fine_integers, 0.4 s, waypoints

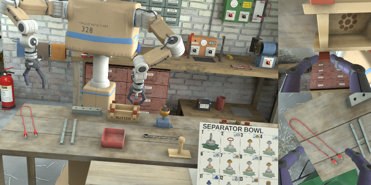R 370 -261 200, 0 10 -100, 29 95 9, 93, tips 0 -55 146, 0 55 146. L 172 267 91, -43 -7 -90, 13 -99 2, 20, tips 0 18 146, 0 -19 146. Base. Camera 1764 449 812, -92 -10 -38, -14 99 9
36978,-26125,20041,-4523,-30871,-1510,9330,0,-5519,14580,0,5472,14608,17175,26676,9061,30164,1903,-6819,2046,0,1846,14581,0,-1859,14593,0,0,0

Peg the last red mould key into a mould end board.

36972,-26139,20036,-4521,-30865,-1527,9341,0,-5582,14571,0,5479,14597,17175,26676,8461,30158,1895,-6810,576,0,649,14139,0,12,13897,-4,-11,-6
